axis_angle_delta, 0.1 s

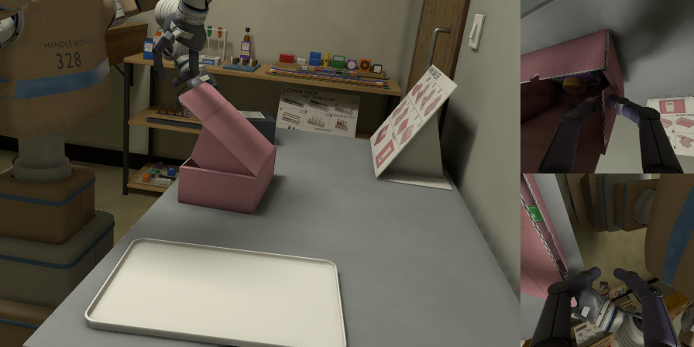R 290 27 1006, -34 30 -89, -91 12 39, 18, tips 0 -18 146, 0 17 146. L 410 113 887, 65 -25 -72, 31 95 -5, 0, tips 0 8 145, 0 -6 146. Base. Camera 641 -1088 1212, -11 94 -33, 98 15 10

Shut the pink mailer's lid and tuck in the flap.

right position: 0.0 1.8 0.3; rotation: 0.10 0.01 0.99 4.8; gripper: 1.8; index: 0.0 0.0 0.0
left position: 0.0 0.1 -0.1; rotation: -0.58 0.57 -0.59 0.1; thumb: 0.0 -1.2 -0.5; index: 0.0 1.9 -1.0
base: 0.0 0.0 0.0
